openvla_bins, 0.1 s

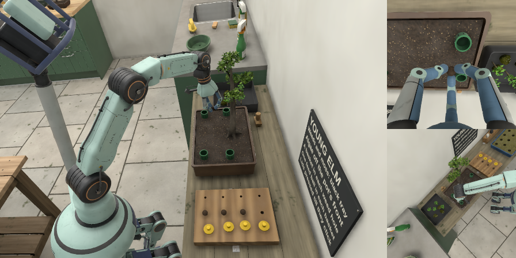R 90 -104 1207, 26 73 64, 53 -66 54, 15, tips 0 -16 146, 13 7 145, -13 8 146. Base. Camera 911, -12 -73 -68

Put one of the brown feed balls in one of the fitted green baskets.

142 124 131 126 132 124 1 128 128 128 128 128 128 128 128 128 128 128 128
